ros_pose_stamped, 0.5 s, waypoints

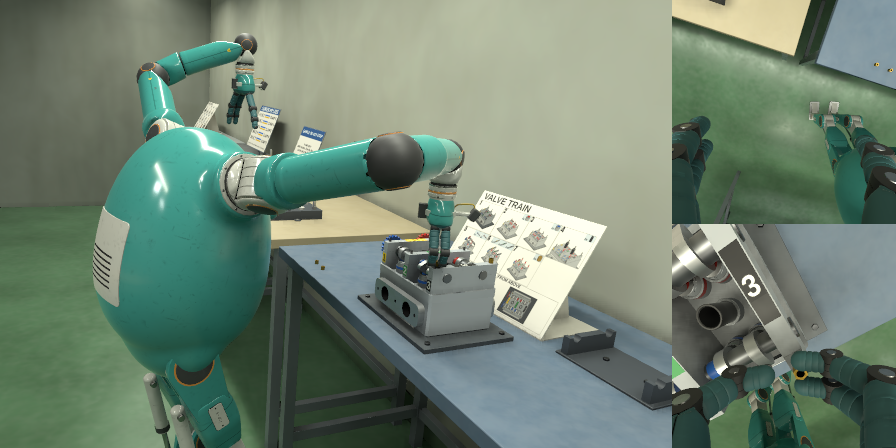R 350 -419 1033, 1 0 -100, -65 -76 -1, 14, tips 0 -16 129, 12 14 131, -12 16 131. L 339 429 1255, 0 0 -100, 0 -100 0, 126, tips 0 75 145, 12 -74 147, -12 -74 147. Base. Camera -559 -1203 1400, 61 76 -24, 79 -61 7
right_pose: {position: {x: 0.3504, y: -0.4190, z: 1.0335}, orientation: {x: -0.937, y: 0.349, z: -0.006, w: 0.001}}
right_gripper: {position: 0.0135}
right_thumb: {thumb_x: 0.0000, thumb_y: -0.0160, thumb_z: 0.1295}
right_index: {index_x: 0.0115, index_y: 0.0136, index_z: 0.1306}
right_middle: {middle_x: -0.0115, middle_y: 0.0157, middle_z: 0.1308}
left_pose: {position: {x: 0.3392, y: 0.4285, z: 1.2551}, orientation: {x: 1.000, y: 0.000, z: 0.001, w: 0.001}}
left_gripper: {position: 0.1261}
left_thumb: {thumb_x: 0.0000, thumb_y: 0.0751, thumb_z: 0.1455}
left_index: {index_x: 0.0115, index_y: -0.0740, index_z: 0.1465}
left_middle: {middle_x: -0.0115, middle_y: -0.0740, middle_z: 0.1465}
base: {forward: 0.0000, left: 0.0000, turn_left: 0.000}

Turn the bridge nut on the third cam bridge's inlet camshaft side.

right_pose: {position: {x: 0.3430, y: -0.4410, z: 1.0335}, orientation: {x: -0.937, y: 0.350, z: 0.000, w: 0.001}}
right_gripper: {position: 0.0137}
right_thumb: {thumb_x: 0.0000, thumb_y: -0.0161, thumb_z: 0.1301}
right_index: {index_x: 0.0115, index_y: 0.0156, index_z: 0.1306}
right_middle: {middle_x: -0.0115, middle_y: 0.0149, middle_z: 0.1302}
left_pose: {position: {x: 0.3371, y: 0.4295, z: 1.2554}, orientation: {x: 1.000, y: 0.000, z: 0.001, w: 0.001}}
base: {forward: -0.0004, left: 0.0003, turn_left: 0.000}
